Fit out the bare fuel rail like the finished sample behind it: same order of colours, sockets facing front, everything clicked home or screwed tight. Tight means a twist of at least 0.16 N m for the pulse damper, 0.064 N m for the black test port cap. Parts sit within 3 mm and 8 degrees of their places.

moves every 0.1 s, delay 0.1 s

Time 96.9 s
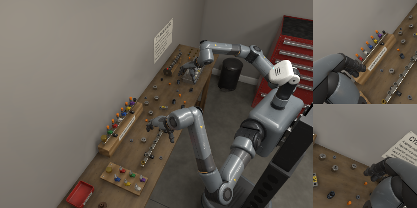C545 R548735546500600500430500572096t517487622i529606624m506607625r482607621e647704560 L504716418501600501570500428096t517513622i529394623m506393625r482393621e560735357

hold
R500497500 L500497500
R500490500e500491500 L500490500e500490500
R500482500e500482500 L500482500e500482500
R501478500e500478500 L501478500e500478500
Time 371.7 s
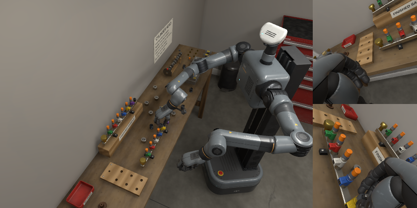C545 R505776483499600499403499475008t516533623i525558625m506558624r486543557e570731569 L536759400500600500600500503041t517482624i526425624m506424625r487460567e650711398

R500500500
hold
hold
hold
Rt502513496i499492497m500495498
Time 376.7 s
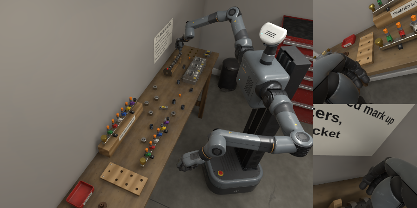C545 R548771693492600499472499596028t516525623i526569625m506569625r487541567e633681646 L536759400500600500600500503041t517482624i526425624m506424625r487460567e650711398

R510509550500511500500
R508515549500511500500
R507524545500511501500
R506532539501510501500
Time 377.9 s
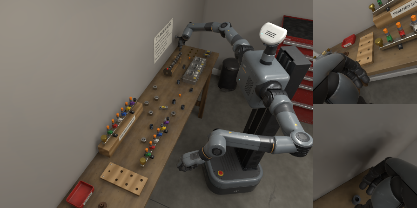C545 R555789726490600501501499600028t516525623i526569625m506569625r487541567e627710653 L536759400500600500600500503041t517482624i526425624m506424625r487460567e650711398

hold
R499500500
hold
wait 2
R500501501
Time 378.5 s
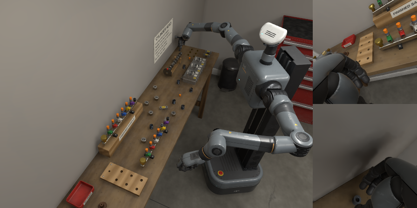C545 R555789726490600501501499600028t516525623i526569625m506569625r487541567e627710653 L536759400500600500600500503041t517482624i526425624m506424625r487460567e650711398

R500502503
R499503504499500501500
R499504503
R499505502
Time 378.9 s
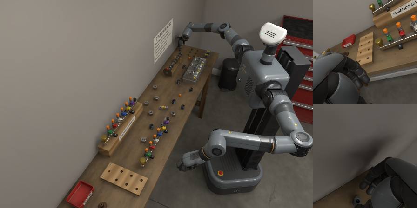C545 R555790728489599500501500600028t516525623i526569625m506569625r487541567e627712653 L536759400500600500600500503041t517482624i526425624m506424625r487460567e650711398

R499505500
R499506499
R500506500
R500506500
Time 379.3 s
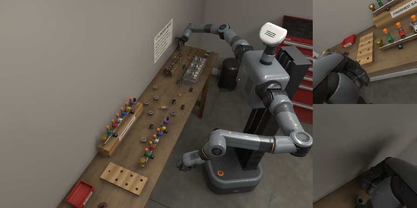C545 R554792728489599500501500600028t516525623i526569625m506569625r487541567e626714652 L536759400500600500600500503041t517482624i526425624m506424625r487460567e650711398

R500505500
R500505500
R500506500
R500506500
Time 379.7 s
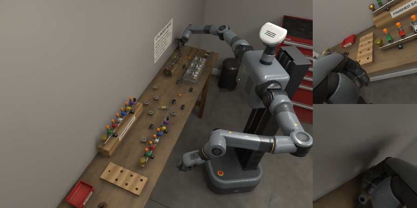C545 R554795728489599500501500600028t516525623i526569625m506569625r487541567e625715652 L536759400500600500600500503041t517482624i526425624m506424625r487460567e650711398

R500500500
Rm500501501
hold
hold
hold
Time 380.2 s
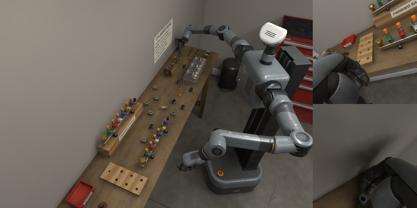C545 R554795728489599500501500600028t516525623i526569625m506568625r487541567e625716652 L536759400500600500600500503041t517482624i526425624m506424625r487460567e650711398

hold
Ri500499500m500499500
R500501500t501504500i499495500m500495500
R500502500
Rt500504500i499494500m500495500
Rt500503500i499494500m500495500
Rt500503500i499494500m500495500
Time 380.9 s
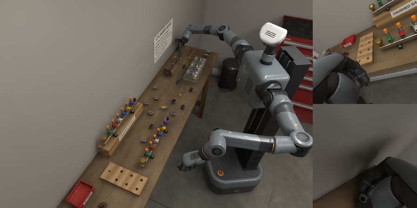C545 R554795728489599500501500600018t517529623i525563625m506563624r487541567e625716652 L536759400500600500600500503041t517482624i526425624m506424625r487460567e650711398

Rt500503500i499494500m500495500
Rt500504500i499494499m500495500
Rt500499500i500499499m500498500
Rt501507498i500496498m500498499r500500499
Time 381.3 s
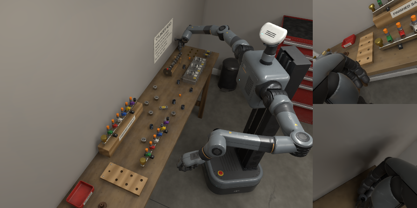C545 R554795728489599500501500600011t517530624i524557625m506558625r487541567e625716652 L536759400500600500600500503041t517482624i526425624m506424625r487460567e650711398

Rt502515495i499493497m500496497r500500497
Rt502521493i499490497m500493496
Rt502519494r500500497
Rr500500497
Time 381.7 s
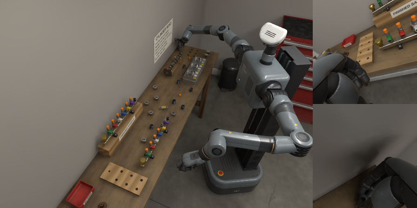C545 R554795728489599500501500600009t517532623i524557625m506558624r487541564e625716652 L536759400500600500600500503041t517482624i526425624m506424625r487460567e650711398

Ri499490496r500500497
R500498500r500500497
R500483499
R499467495500499500500m500492496r500501497
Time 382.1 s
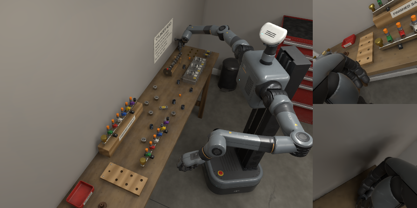C545 R554795728489599500501500600008t517533623i524557625m506558624r487541561e625716652 L536759400500600500600500503041t517482624i526425624m506424625r487460567e650711398

R498462482500496500500i499492497m500493497
R496464467500492500500r500501498
R494470457500490499500t502512496i500494498m500494498r500501498
R493475453500490499500t502514495
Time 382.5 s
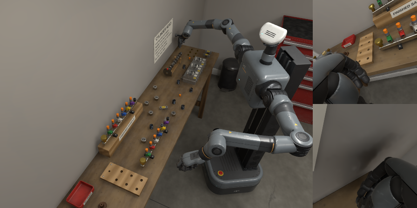C545 R553781720489599500495499600001t516537622i524552623m506556623r487542558e630701652 L536759400500600500600500503041t517482624i526425624m506424625r487460567e650711398

R492483451499491500500i500494498r500501499
R492489449499491500500m500494497
R492494448499491499500
R491496447500490499500
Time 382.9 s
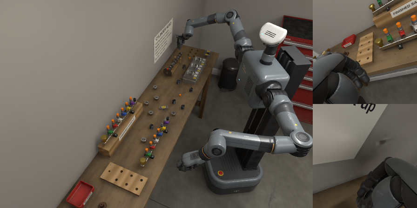C545 R549773699490599499480499598000t515537622i524552623m506556623r486543556e633684647 L536759400500600500600500503041t517482624i526425624m506424625r487460567e650711398

R491497447500490500500
R491498447499490500500t503511496i500496498m500495498
R491498446499491499500t503508498i500497499m500496499
R491498447500491499500
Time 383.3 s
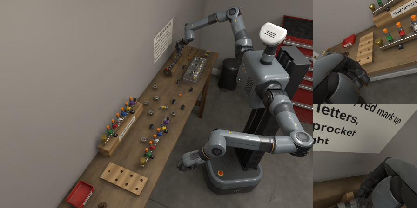C545 R545771676491600498466499594000t515537622i524552623m506556623r486543556e633678644 L536759400500600500600500503041t517482624i526425624m506424625r487460567e650711398

R490497448500490500500t502508498i500495499m500497499
R491498449499490500500t500496502i500501501m500502502r500497510
R495499467t500498502i500500501m500499502
R498500489500498500500t500500502r500499508
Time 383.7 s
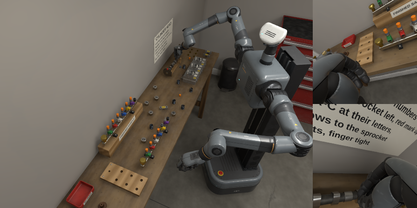C545 R540770653492600497453499588000t516541622i524552624m506552623r487542559e633679645 L536759400500600500600500503041t517482624i526425624m506424625r487460567e650711398

Rt501503501
Rt501502499i500498499r500500501
R500500500t501508497i500495498m500496498r500500499
R502502502500505500500t501505498i500498499m500499499
